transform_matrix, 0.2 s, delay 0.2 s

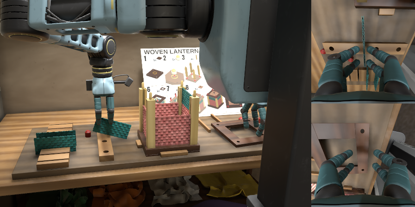R 350 -113 69, 2 0 -100, -98 -19 -2, 46, tips 19 -31 131, 19 31 131, -19 31 131, -19 -31 131. L 430 355 94, 0 0 -100, -100 -7 0, 15, tips 18 16 131, 19 -16 131, -19 -15 131, -19 15 131. Base. Camera -502 333 414, 95 -14 -28, -15 -99 0
right matrix: 0.187 -0.982 0.022 0.350 -0.982 -0.187 0.002 -0.113 0.002 -0.022 -1.000 0.069; gripper: 0.046; thumb: 0.019 -0.031 0.131; index: 0.019 0.031 0.131; middle: -0.019 0.031 0.131; ring: -0.019 -0.031 0.131
left matrix: 0.068 -0.998 0.003 0.430 -0.998 -0.068 0.000 0.355 0.000 -0.003 -1.000 0.094; gripper: 0.015; thumb: 0.018 0.016 0.131; index: 0.019 -0.016 0.131; middle: -0.019 -0.015 0.131; ring: -0.019 0.015 0.131
base: 0.000 0.000 0.000

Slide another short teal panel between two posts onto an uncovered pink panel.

left matrix: 0.068 -0.998 0.003 0.430 -0.998 -0.068 0.001 0.362 -0.001 -0.003 -1.000 0.086; ring: -0.019 0.015 0.130
